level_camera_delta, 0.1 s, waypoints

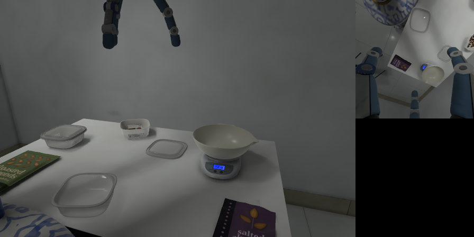R -84 4 464, 0 100 0, 31 0 95, 142, tips 0 -82 147, 71 41 147, -71 41 147. Camera 385, 0 33 94, 100 0 0

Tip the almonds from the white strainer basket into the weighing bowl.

hold
